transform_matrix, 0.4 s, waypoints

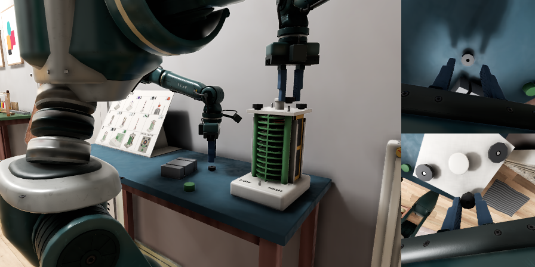R 393 -216 263, 0 0 -100, 76 -64 0, 24. L 420 68 51, -1 0 -100, -78 -62 1, 46. Base. Camera -184 -521 285, 67 72 -18, 73 -68 0
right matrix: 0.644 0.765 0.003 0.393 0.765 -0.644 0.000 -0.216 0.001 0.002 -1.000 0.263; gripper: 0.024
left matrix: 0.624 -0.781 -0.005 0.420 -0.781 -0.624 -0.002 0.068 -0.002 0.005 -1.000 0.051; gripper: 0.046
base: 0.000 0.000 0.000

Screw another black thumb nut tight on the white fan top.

right matrix: 0.616 0.788 0.002 0.393 0.788 -0.616 0.000 -0.217 0.002 0.002 -1.000 0.254; gripper: 0.000
